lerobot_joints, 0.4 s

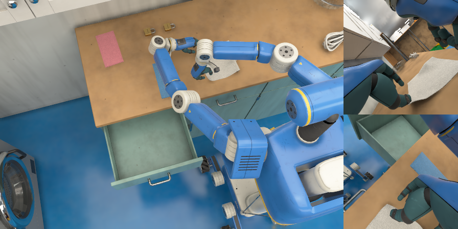R joints 92 -2 -74 50 88 -84 -20, 513 179 915, -1 -57 -82, 1 82 -57, 15, tips 15 26 124, 15 68 125, 6 44 74. L joints 56 31 -15 34 110 -94 -91, 665 178 914, -1 -57 -82, 0 82 -57, 14, tips 15 -26 124, 15 -68 125, 6 -43 74. Torso joints 579. Base. Camera -118 545 2302, 33 -10 -94, -29 -96 0
{"right_j1.pos": 91.9, "right_j2.pos": -2.3, "right_j3.pos": -74.4, "right_j4.pos": 49.8, "right_j5.pos": 88.3, "right_j6.pos": -84.4, "right_j7.pos": -20.2, "right_grip.pos": 15, "right_thumb_x.pos": 15.3, "right_thumb_y.pos": 25.8, "right_thumb_z.pos": 124.5, "right_index_x.pos": 15.0, "right_index_y.pos": 67.7, "right_index_z.pos": 125.2, "right_middle_x.pos": 6.1, "right_middle_y.pos": 43.5, "right_middle_z.pos": 74.2, "left_j1.pos": 55.5, "left_j2.pos": 31.4, "left_j3.pos": -15.2, "left_j4.pos": 34.4, "left_j5.pos": 109.5, "left_j6.pos": -93.8, "left_j7.pos": -91.4, "left_grip.pos": 15, "left_thumb_x.pos": 15.1, "left_thumb_y.pos": -26.3, "left_thumb_z.pos": 124.3, "left_index_x.pos": 15.4, "left_index_y.pos": -67.5, "left_index_z.pos": 125.3, "left_middle_x.pos": 6.3, "left_middle_y.pos": -43.4, "left_middle_z.pos": 73.9, "t1.pos": 579.2, "forward.pos": 0.0, "left.pos": 0.0, "turn_left.pos": 0.0}

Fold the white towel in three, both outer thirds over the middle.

{"right_j1.pos": 91.9, "right_j2.pos": -2.0, "right_j3.pos": -74.3, "right_j4.pos": 50.2, "right_j5.pos": 88.3, "right_j6.pos": -84.5, "right_j7.pos": -20.0, "right_grip.pos": 15, "right_thumb_x.pos": 15.4, "right_thumb_y.pos": 26.6, "right_thumb_z.pos": 123.9, "right_index_x.pos": 14.9, "right_index_y.pos": 66.9, "right_index_z.pos": 125.2, "right_middle_x.pos": 5.7, "right_middle_y.pos": 43.6, "right_middle_z.pos": 73.8, "left_j1.pos": 55.4, "left_j2.pos": 31.3, "left_j3.pos": -15.1, "left_j4.pos": 34.8, "left_j5.pos": 109.5, "left_j6.pos": -93.7, "left_j7.pos": -91.2, "left_grip.pos": 15, "left_thumb_x.pos": 15.3, "left_thumb_y.pos": -26.7, "left_thumb_z.pos": 124.4, "left_index_x.pos": 15.4, "left_index_y.pos": -66.8, "left_index_z.pos": 125.4, "left_middle_x.pos": 6.0, "left_middle_y.pos": -43.6, "left_middle_z.pos": 73.5, "t1.pos": 579.2, "forward.pos": 0.0, "left.pos": -0.1, "turn_left.pos": 0.0}
